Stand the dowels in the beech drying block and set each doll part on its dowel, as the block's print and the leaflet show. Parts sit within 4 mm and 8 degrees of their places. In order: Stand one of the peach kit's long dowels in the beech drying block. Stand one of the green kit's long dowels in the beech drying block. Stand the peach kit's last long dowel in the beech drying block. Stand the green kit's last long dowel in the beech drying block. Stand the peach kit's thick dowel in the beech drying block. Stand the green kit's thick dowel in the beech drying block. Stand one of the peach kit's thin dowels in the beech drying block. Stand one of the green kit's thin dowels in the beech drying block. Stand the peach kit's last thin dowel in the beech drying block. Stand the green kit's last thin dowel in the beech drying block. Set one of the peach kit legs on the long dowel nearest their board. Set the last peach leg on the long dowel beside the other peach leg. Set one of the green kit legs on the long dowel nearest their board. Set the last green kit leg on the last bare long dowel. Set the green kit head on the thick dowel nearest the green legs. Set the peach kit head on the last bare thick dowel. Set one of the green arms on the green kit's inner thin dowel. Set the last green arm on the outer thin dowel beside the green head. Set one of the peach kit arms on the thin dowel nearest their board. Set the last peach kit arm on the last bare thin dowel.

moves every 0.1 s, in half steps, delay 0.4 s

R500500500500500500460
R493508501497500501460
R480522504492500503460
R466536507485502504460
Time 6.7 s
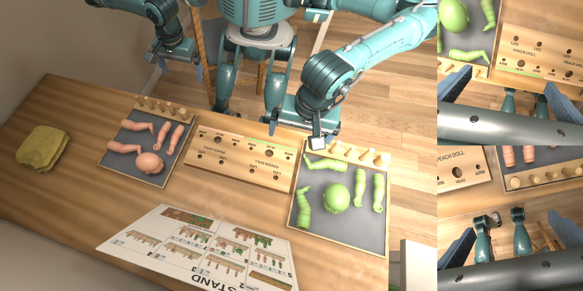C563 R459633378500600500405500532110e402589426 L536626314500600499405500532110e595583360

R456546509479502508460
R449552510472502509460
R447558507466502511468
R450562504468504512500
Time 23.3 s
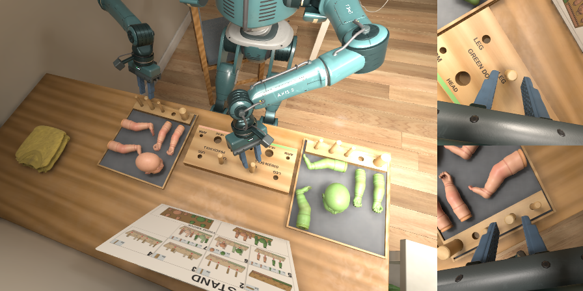C563 R417663386477593470419499558036e388606463 L511666315515592464411497455035e573596353

R499506497
hold
R500500500
hold
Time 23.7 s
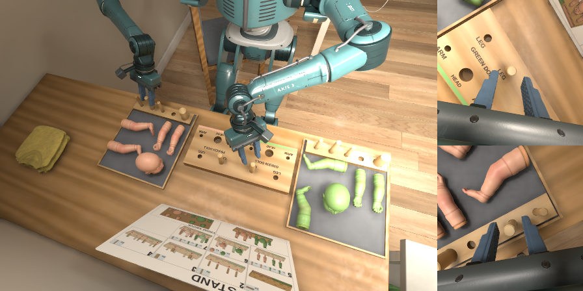C563 R416670383477593470419499559036e388608462 L510662316515592464411497455035e573594354

R500498500500500500464
hold
R500500500
hold
hold
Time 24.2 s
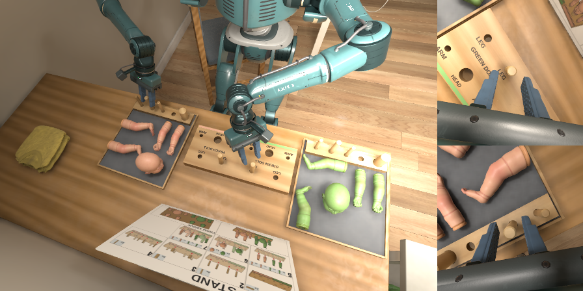C563 R415672383477593470419499559036e388608461 L510662316515592464411497455035e573595354

hold
hold
hold
R500484500 L520496505500496500500
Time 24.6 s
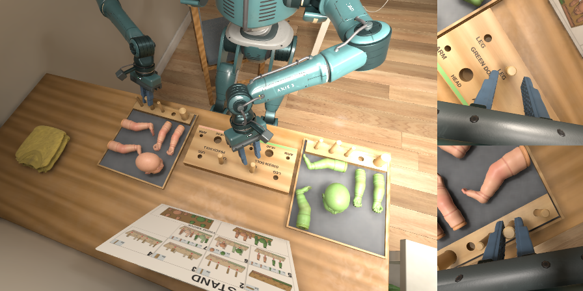C563 R415672383477593470419499559016e388608461 L510662316515592464411497455035e573595354

R500466496 L543494511500494500500
R503454479500498500500 L565488516500490500500
R505452456500494500500 L576484521502486501500
R511448428500488500500 L586480523502482501500e577484515
R520446412500484500500 L592478524500480500500e580482521
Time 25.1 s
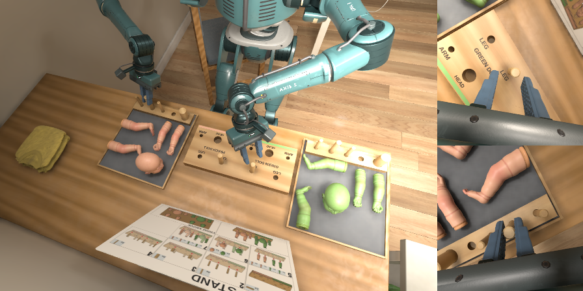C563 R415669383477593470419499559015e388608461 L513661317516592464411497454035e574594354

R529448406499482502500e523470416 L596478526503478499500e581484525
R539454404499478502500 L597478528503476499500
R547460405500476500500 L598478527503476499500
R554466406498474499500 L598482527503474499500
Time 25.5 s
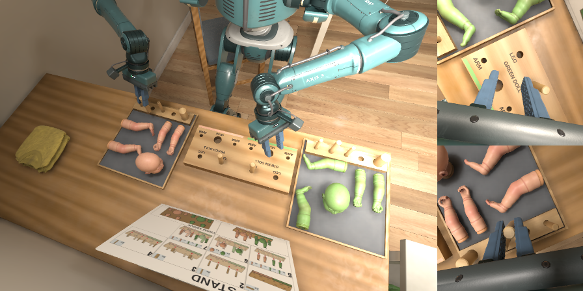C563 R416660374479593469417499555015e389605454 L528658321519592466416497446035e589592356

R559474408498472499500 L599490525503474499500
R566482411500468500500 L598498522500474500500e573510546
R575490416500466500500 L587510515500478500500
R581498423498466499500 L573522509503482499500
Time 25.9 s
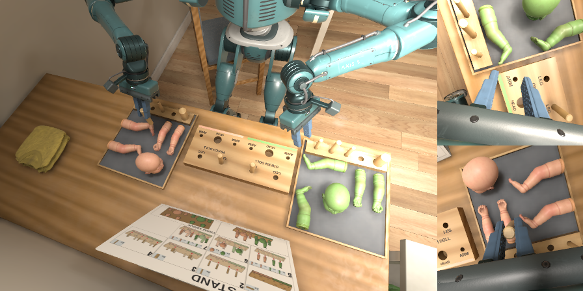C563 R426649351485593467408499539015e395599435 L551653327525592471428497431035e607590362

R588514432498464499500 L550530501503488499500
R592528447497464501500 L528530497501494498500
R588546476497466501500 L511518496
R578558502500470500500 L503506499
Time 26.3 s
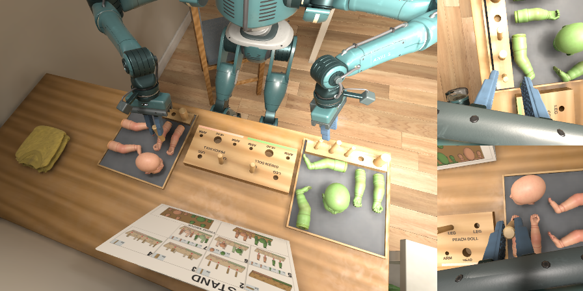C563 R441645332493593464401499516015e406598418 L571654331529593476441497419035e623592372

R554556522500478500500
R533548528500486500500
R515538520 L500500500
R506528507
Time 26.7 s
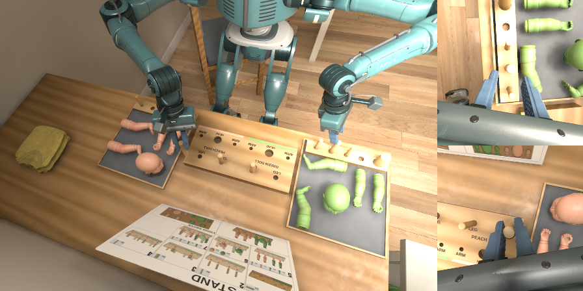C563 R460653323503593463401499490015e417601406 L577659331530593478445498417035e627596375

R500516500501500498500
hold
hold
hold
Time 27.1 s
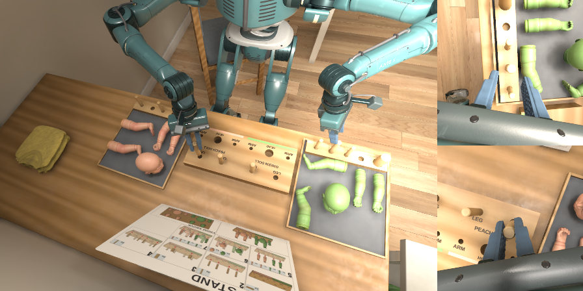C563 R467662327506593463402499482015e418606406 L577659331530593478445498417035e627596375

hold
R500504500497500501500
R500508500
R500512500497500501500
R500512500
R502512501
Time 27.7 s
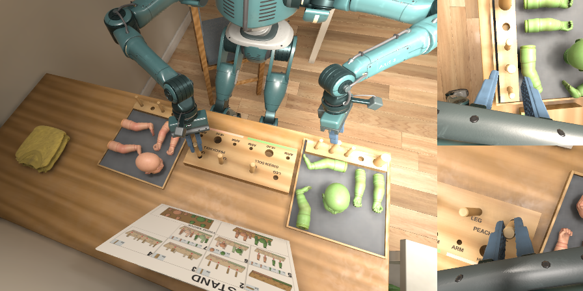C563 R466664327506593464402499481015e418608406 L577659331530593478445498417035e627596375

R500512500
R500512500
R500510500
R500510500498500499500
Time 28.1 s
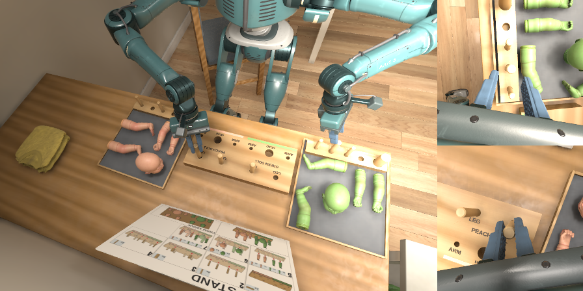C563 R466666327506592462402498482015e417609406 L577659331530593478445498417035e627596375

R500512500
R500512500
R500512500499500502500
R500510500
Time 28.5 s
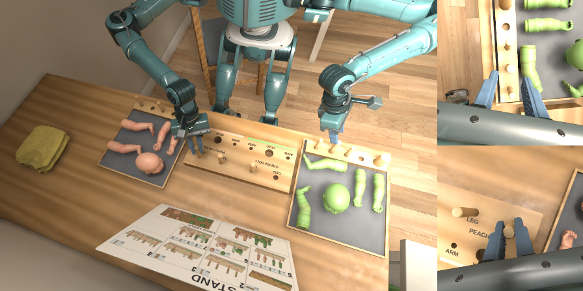C563 R467668327506592462402498482015e417610406 L577659331530593478445498417035e627596375

R500510500
hold
hold
R501500498
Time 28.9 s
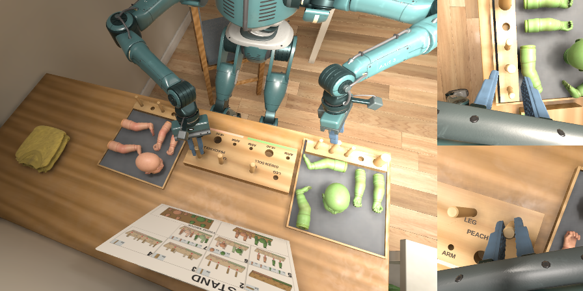C563 R466671327505592461402498482015e417611406 L577659331530593478445498417035e627596375

hold
R500500500498500499521
hold
hold
